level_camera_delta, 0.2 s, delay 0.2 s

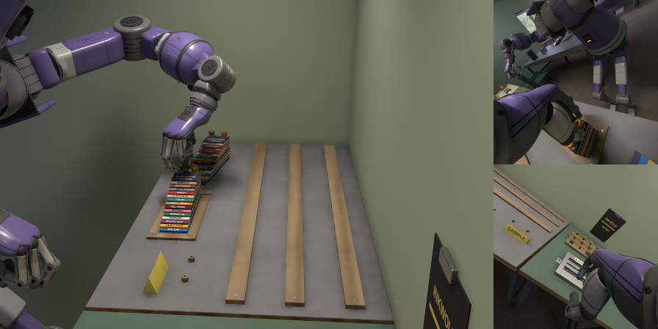R -305 435 680, 0 100 0, 100 0 -8, 16, tips 17 25 107, 17 69 108, 6 44 74, -10 40 66. L -153 476 1267, -1 100 -1, 69 1 73, 19, tips 15 -30 124, 24 -64 125, 7 -64 125, -10 -40 64. Base. Camera 558, 0 35 94, 100 0 0

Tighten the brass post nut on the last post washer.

R500500500500500500501t500500500i500499500m500500500r500500500 L498501501500404499501t500501500i500500500m500500500r500500501
